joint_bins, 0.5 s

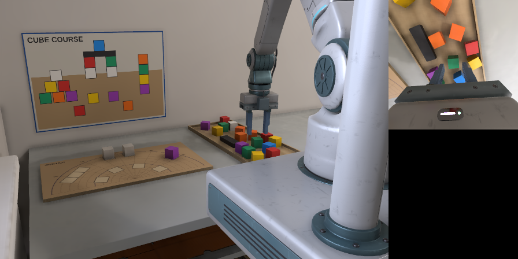R joints 20 43 2 103 -2 33 -4, 547 -164 62, 1 0 -100, -24 -97 0, 44. Torso joints 537. Base. Camera -318 469 382, 87 -41 -29, -43 -90 -1

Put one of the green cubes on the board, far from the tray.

126 139 126 127 128 119 131 102 128 128 128 128
